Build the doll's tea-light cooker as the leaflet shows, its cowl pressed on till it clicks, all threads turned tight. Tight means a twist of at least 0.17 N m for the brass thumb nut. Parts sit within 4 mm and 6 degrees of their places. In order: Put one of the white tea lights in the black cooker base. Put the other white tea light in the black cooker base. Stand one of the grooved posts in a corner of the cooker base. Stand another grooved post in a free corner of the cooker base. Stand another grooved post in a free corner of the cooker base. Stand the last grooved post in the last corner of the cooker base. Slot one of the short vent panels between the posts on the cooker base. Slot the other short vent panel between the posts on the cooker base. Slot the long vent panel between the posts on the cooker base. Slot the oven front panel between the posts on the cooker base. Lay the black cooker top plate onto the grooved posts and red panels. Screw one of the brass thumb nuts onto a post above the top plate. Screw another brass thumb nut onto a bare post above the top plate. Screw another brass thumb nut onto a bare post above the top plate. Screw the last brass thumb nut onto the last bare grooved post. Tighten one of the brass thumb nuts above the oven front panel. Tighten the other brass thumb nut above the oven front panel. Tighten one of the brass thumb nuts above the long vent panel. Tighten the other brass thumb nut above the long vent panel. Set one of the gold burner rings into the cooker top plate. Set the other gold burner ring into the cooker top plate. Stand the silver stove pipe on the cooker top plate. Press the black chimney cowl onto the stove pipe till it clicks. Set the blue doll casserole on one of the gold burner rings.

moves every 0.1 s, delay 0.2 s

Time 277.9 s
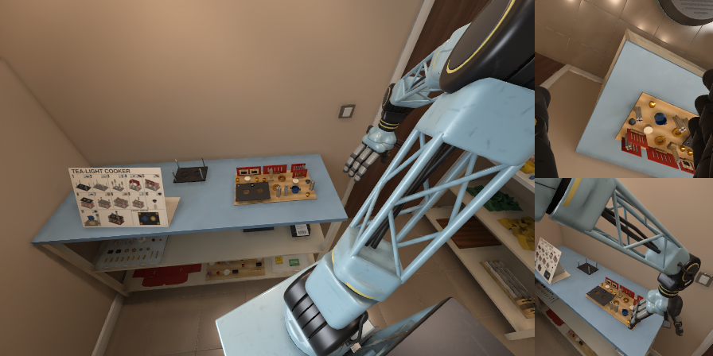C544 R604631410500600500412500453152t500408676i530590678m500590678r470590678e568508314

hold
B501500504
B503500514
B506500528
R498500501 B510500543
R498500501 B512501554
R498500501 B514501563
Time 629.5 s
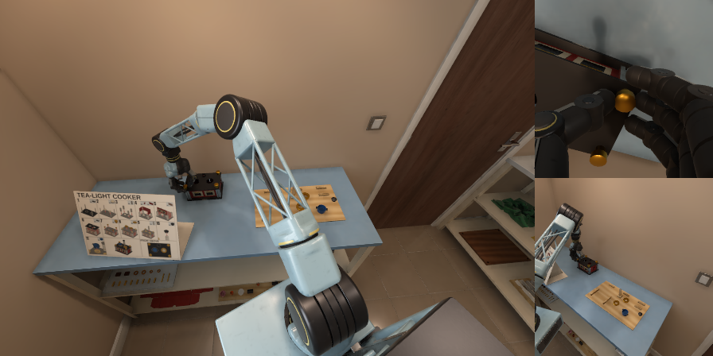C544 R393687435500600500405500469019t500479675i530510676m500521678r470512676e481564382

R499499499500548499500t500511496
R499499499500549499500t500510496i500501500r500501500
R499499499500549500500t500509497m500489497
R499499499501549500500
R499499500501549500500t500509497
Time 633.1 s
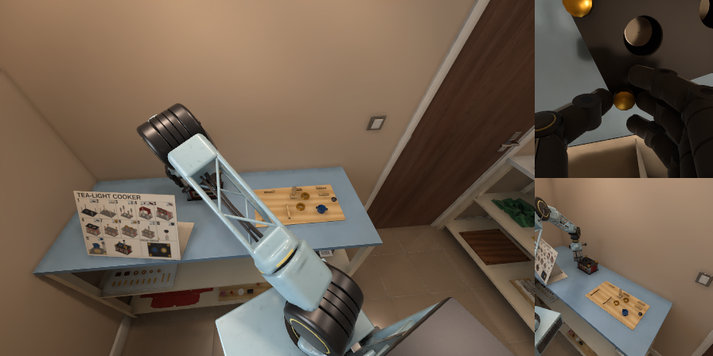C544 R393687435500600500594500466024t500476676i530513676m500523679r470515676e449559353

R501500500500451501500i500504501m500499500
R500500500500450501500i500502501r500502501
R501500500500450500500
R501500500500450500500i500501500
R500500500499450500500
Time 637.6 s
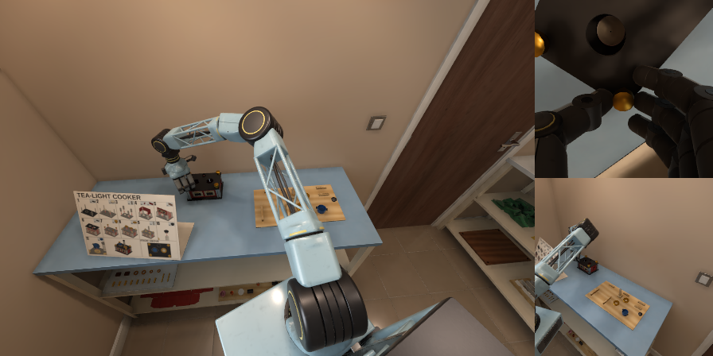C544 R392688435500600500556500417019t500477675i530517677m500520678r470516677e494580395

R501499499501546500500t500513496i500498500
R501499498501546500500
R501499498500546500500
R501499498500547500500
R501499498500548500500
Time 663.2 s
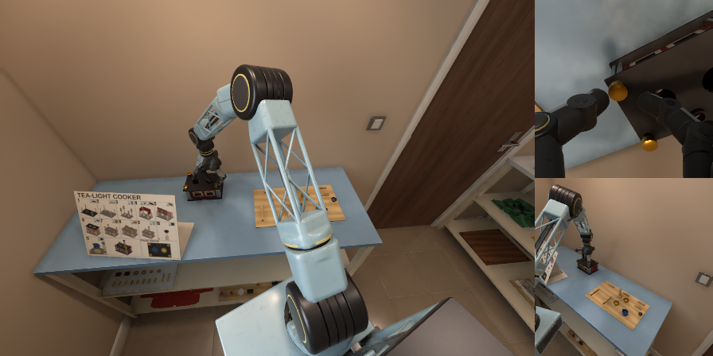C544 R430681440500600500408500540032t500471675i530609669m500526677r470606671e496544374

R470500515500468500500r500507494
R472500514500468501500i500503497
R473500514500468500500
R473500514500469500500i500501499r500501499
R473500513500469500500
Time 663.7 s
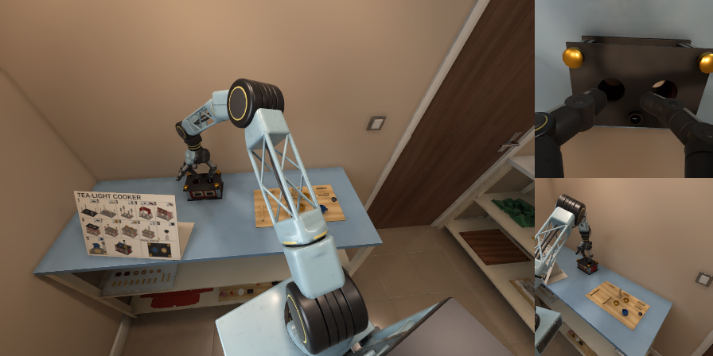C544 R415679447500600500401500487035t500470675i530623658m500528678r470623658e492555381

R473500513500469501500
R471502514501468501500
R470505515501469501500
R471508514500472500500
R478512511500477500500
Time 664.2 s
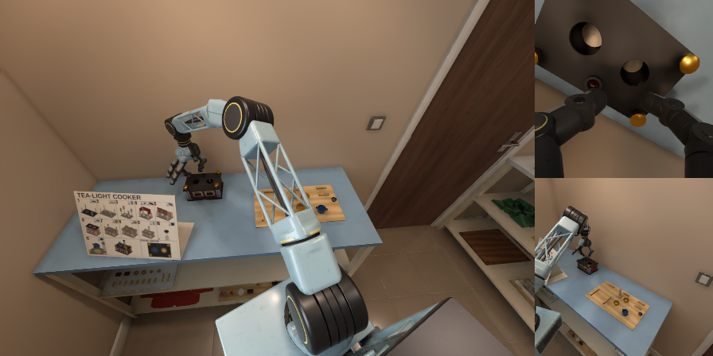C544 R401680455500600500424500435035t500470675i530625657m500528678r470624657e485569387

R484516508501484500500
R492514504501491500500
R496511501
R500506500
R501502500
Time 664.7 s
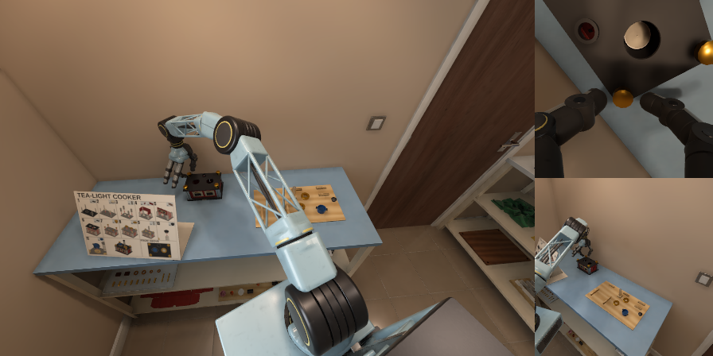C544 R390686460501600500452500412035t500470675i530624657m500528678r470624657e476584390

hold
hold
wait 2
R500501500
hold
hold
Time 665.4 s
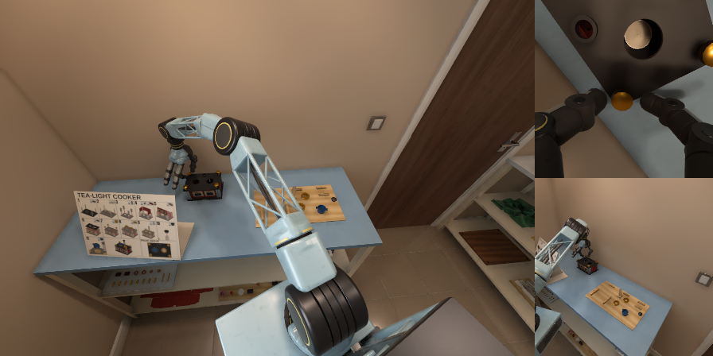C544 R390688460500600500452500412035t500470675i530624657m500528678r470624657e476585390

hold
R501499501500500501500t500501500
R502499501t500504500m500496500
R502499501
Rt500504500
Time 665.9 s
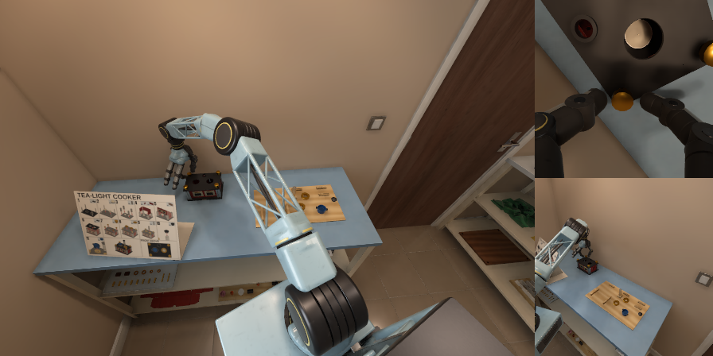C544 R391688460500600500452500412035t500470675i530624657m500528678r470624657e477585390

Rt500504500m500496500
R500500500500502500500t500504501
R500500500500515500500t500504501m500496501
R500500500500529500500t500504500m500496500e498498498
R500500500500537500500t500501500m500499500
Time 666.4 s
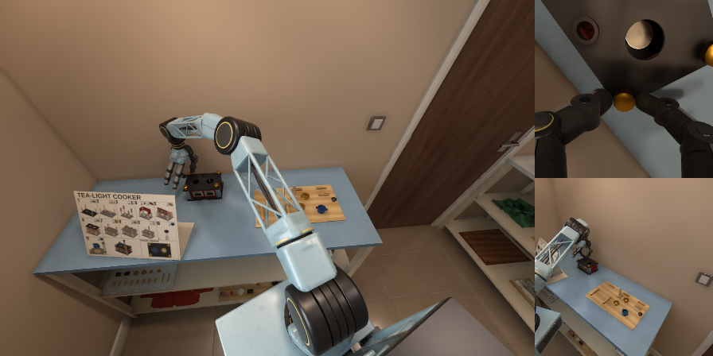C544 R391688460500600500451500413024t500475676i530624657m500522678r470624657e477585390

R501500500500539500500t500509496i500497503m500488495r500497503
R500499500500539500500t500518493i500493506m500475489r500495505
R500499500500539500500t500523490i500493506m500465483r500493506
R500499500501538500500i500492506m500467483r500492506
R500498500501536500500t500523490i500492506m500467484r500492506
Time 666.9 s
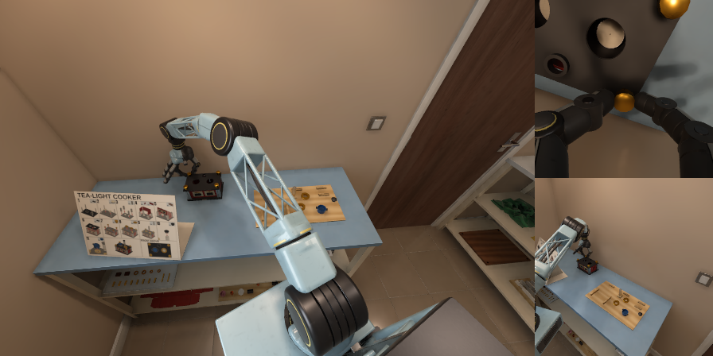C544 R391688460500600500407500464018t500479675i530620661m500520677r470621660e475583388

R500498500500523500500i500492506r500492506
Ri500492505r500492505
R500498500500501500500i500492505r500492505
Ri500492505r500492505
Ri500492505r500492505
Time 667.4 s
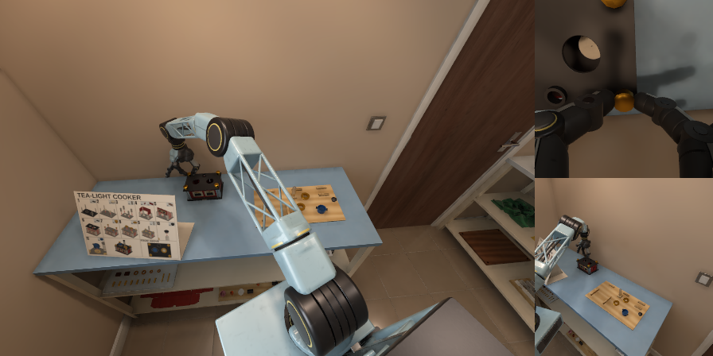C544 R391688460500600500400500504017t500479675i530608670m500519677r470608669e472582386

R500498500500501500500
R500498500500505500500
R500498500500510500500
R500498500500513500500
R500498500500513500500
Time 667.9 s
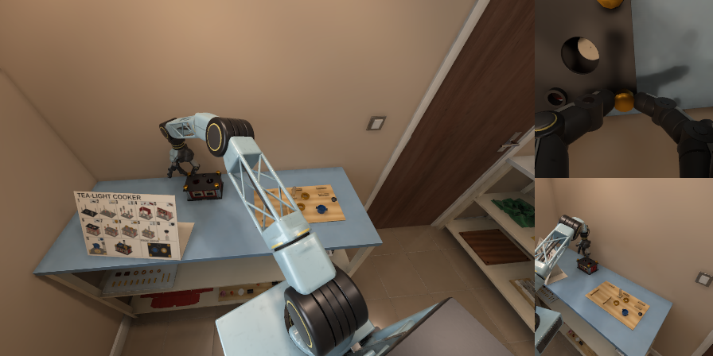C544 R391688460500600500400500509017t500479675i530599675m500519677r470600675e472581386

R500498500500509500500
hold
hold
Rt500517493m500474489
Rt500506498m500491497
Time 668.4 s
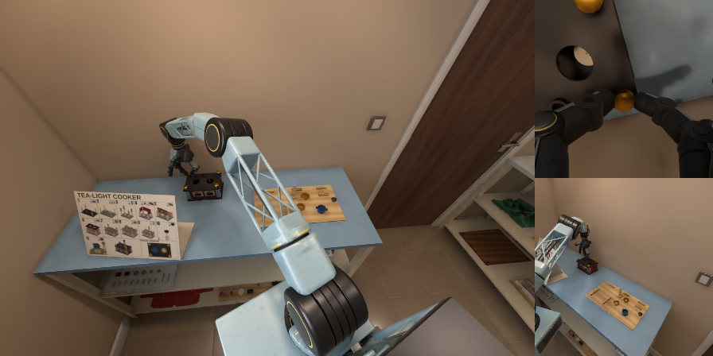C544 R391688460500600500403500524017t500479675i530599675m500519677r470599675e471581385

Rt500499500m500501500
R500499500500497500500
R500499500500482500500
R500500500500466500500t500500499m500500499e508505506
R501500500500457500500t500498500m500503500
R501501500500455500500t500495499i500508495m500505500r500508495
R500501500500455500500t500495500i500514491m500505500r500514491
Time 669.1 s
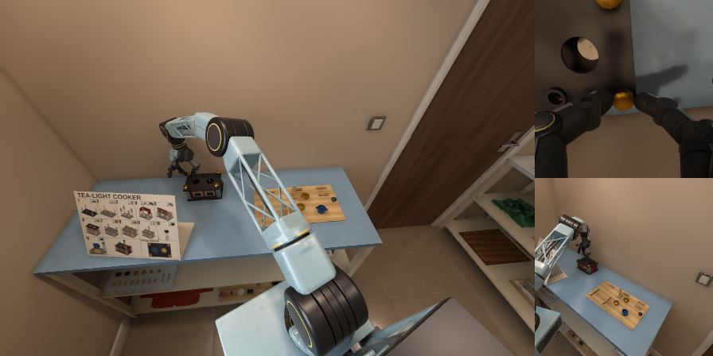C544 R390688460500600500400500500022t500476676i530599675m500521678r470599675e472581386

R500501500500455500500t500497500i500519487m500503500r500515490
R500500500500455500500i500515489r500515489
R500499500500457500500i500511491r500512491
R501500500500472500500i500507494r500509493
R501500500500489500500
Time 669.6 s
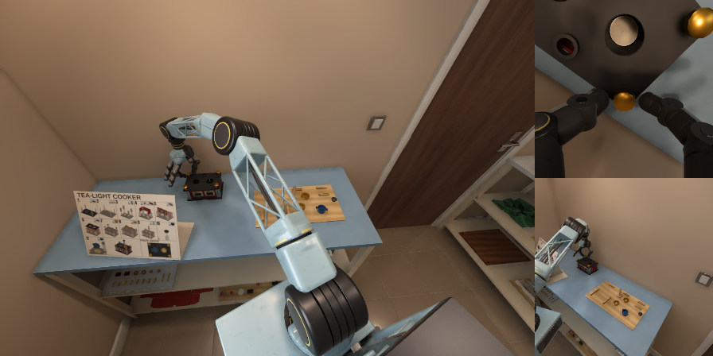C544 R390688460499600500432500427031t500472675i530617663m500526678r470615664e476584389

R500500500500498500500
hold
Ri500501499
Rt500501500
R500500499t500504500m500496500
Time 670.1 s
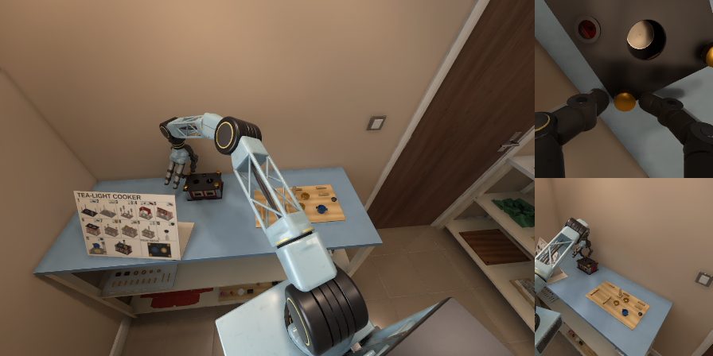C544 R391688460499600500453500412032t500472676i530624657m500526678r470624657e477585390

R499500499
Rt500504500
Rt500504500m500496500
Rt500504500
Rt500499500m500496500
Rt500502499i500500501m500496499
Rt500512496i500496504m500483493r500497502
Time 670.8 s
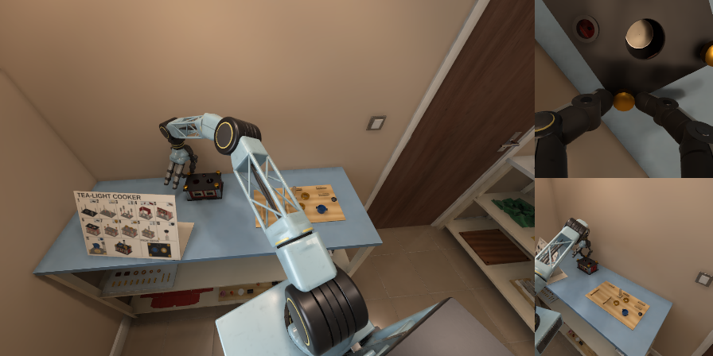C544 R390688460499600500452500412021t500477676i530625657m500521678r470624657e477585390

Rt500521492i500493506m500471487r500493506
Rt500523490i500493506m500468484r500493506
Rt500523490i500492506m500467484r500492506
Ri500492506r500492506
Ri500492506r500492506
Ri500492505r500492505
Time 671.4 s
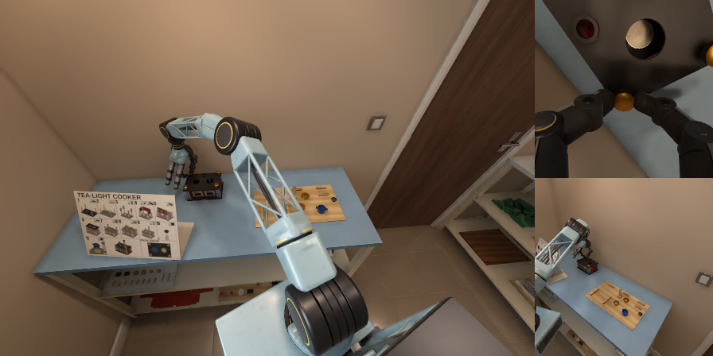C544 R390688460499600500453500412017t500479675i530617663m500519677r470617664e477585390

R500499499500501499500i500492505r500493504
R500499499500506499500i500492505r500496502
R500499499500512500500i500492504r500495503
R501499500500515500500r500494503
R501499500500515500500e501499500
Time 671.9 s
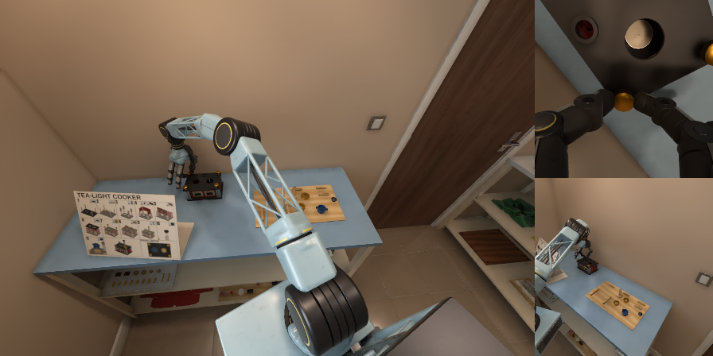C544 R390688460500600500451500413017t500479675i530606671m500519677r470605671e476585390

R500499499501515500500i500495502r500496502
R500499499500516500500r500496502
R500499499500516500500
R500499499500515500500
R500499499500515500500
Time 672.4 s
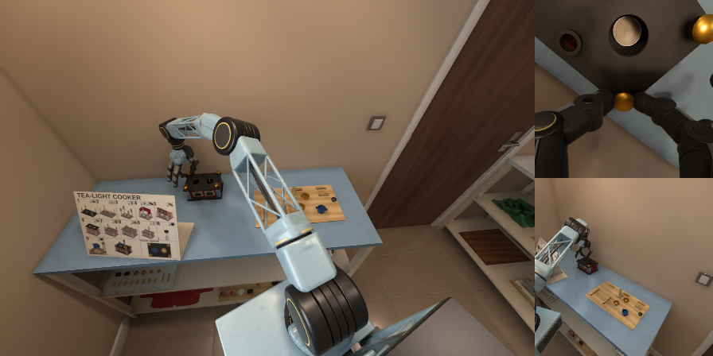C544 R390688460500600500429500430017t500479675i530596676m500519677r470598675e476585389

R500499499500516500500
R500499499500516500500
R500499499500515500500
R500499499500515500500
R500499499500516500500
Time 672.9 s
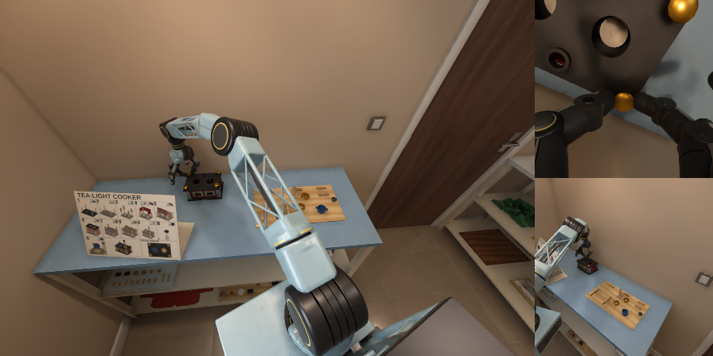C544 R390688460500600500412500452017t500479675i530595676m500519677r470596676e475584388

R500499499500516500500
R500499499500516499500
R500499499500515499500
R500499499500515500500
R500499499501512500500
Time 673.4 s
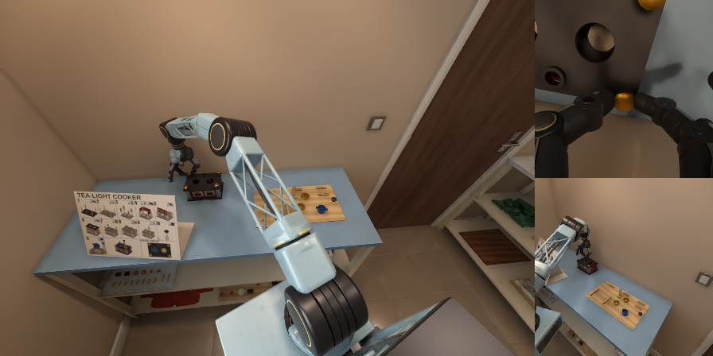C544 R391688460500600500403500478017t500479675i530595676m500519677r470596676e473583387

R500499499501509500500
R500499499500506500500
R500499499500506500500
R500499499500506500500
R500500500500499500500
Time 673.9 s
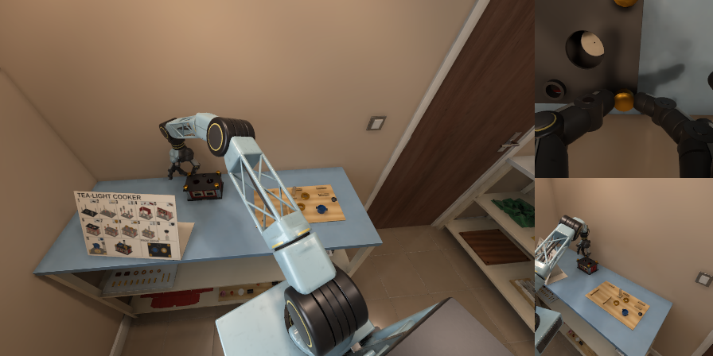C544 R391688460500600500400500496017t500479675i530595676m500519677r470596676e472582386

hold
hold
hold
hold
R500499500500500500500t500516494m500476490r500499500
Rt500505499m500493498
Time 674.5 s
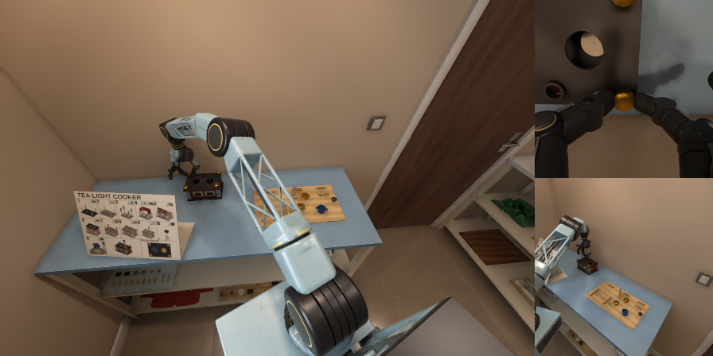C544 R391688460500600500400500496017t500479675i530595676m500519677r470596676e472582386

Rt500499500m500500501r500501500
R500499500m500501500r500501500
R500494500t500500499
R502488500500500500500t500500499m500500499
R508480500500496500500t500497499m500502499
R515479501500490500500t500494500i500511494m500506500r500510494
R523485502500485500500i500517491r500516491
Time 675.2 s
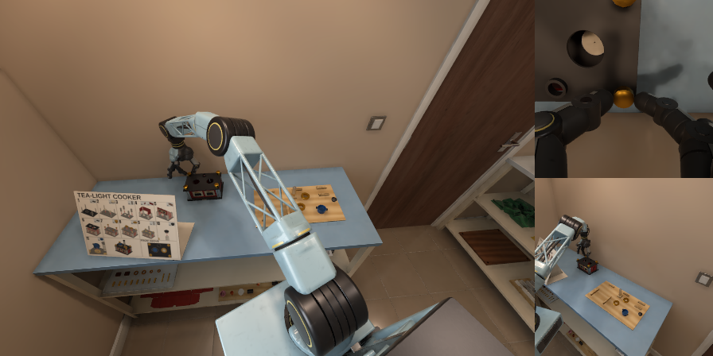C544 R391686460500600500400500496021t500477675i530595676m500521678r470596676e473581386

R527494502500482500500t500496501i500517490r500516490
R527498502499481500500i500515490m500502501r500516489
R527499502499480499500i500513490r500513490
R525499502500480500500i500510492r500509492
R524500502500480500500t500499500i500507495r500505496
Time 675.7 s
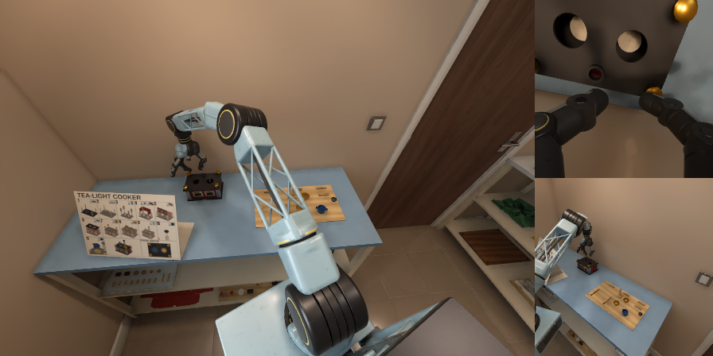C544 R402680461499600500405500470033t500471676i530613666m500527678r470614665e483572387

R524500502500481500500
R524500502499481499500
R524500502499481499500
R525502502500480500500
R527504502500480500500
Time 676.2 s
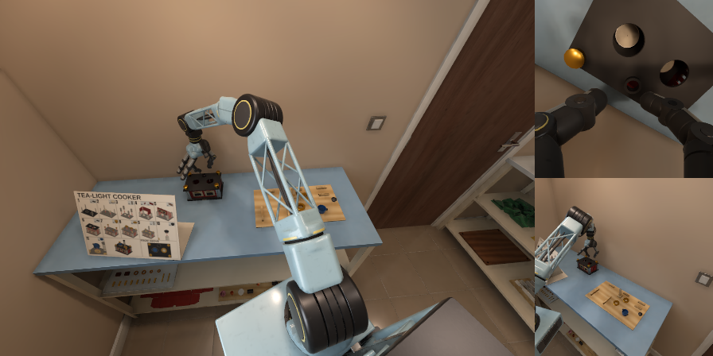C544 R414680462500600500421500438035t500470676i530625657m500528678r470624657e494567389

R526506502500481500500e525499507
R523511502500483500500
R519516502499486500500
R512516501499492500500r500500499
R504513500
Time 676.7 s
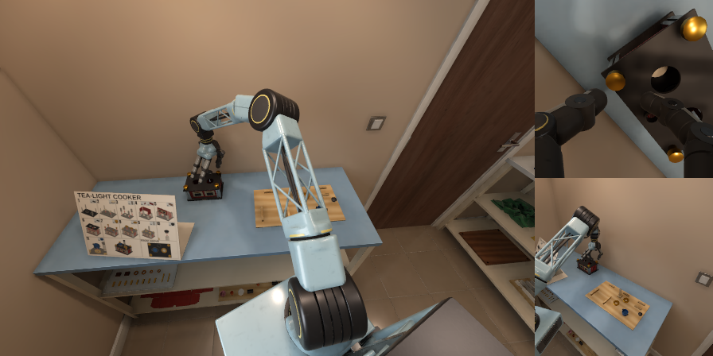C544 R427683463500600500447500415035t500470676i530625657m500528678r470624657e506566392

R501507500r500501499
R500502500
hold
hold
R500500500501500500500t500503500m500496500
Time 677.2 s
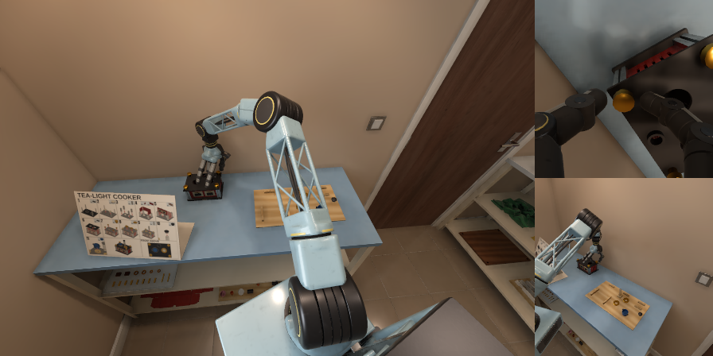C544 R430688464500600500454500411035t500470676i530625657m500528678r470625656e508568394

R499500500t500505500m500494500
Rm500494500
Rt500505500m500494500
Rt500505500m500494500
R501499500500502500500t500505500m500494500
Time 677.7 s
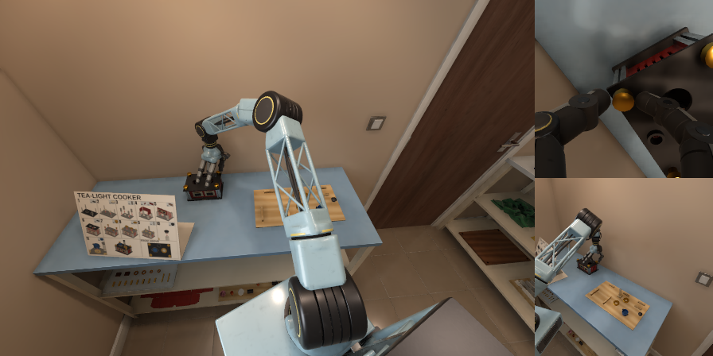C544 R430688464500600500454500411025t500474676i530625657m500522678r470625657e508568394

R500499500500515500500t500501500m500497499
R500500500500527500500t500508497i500497502m500485494r500496503
R500500500500522500500t500517493i500494505m500472486r500493506
Rt500523490i500493506m500464481r500493506
Ri500492506r500492506
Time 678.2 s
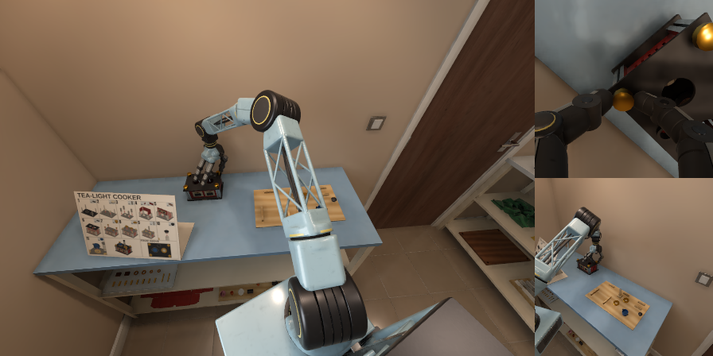C544 R430688464500600500437500422020t500477676i530624658m500520679r470624658e506567393

Rt500523490i500492506m500465482r500492506
Ri500492506r500492506
Ri500492505r500492505
Ri500492505r500492505
R500498500i500492505r500492505
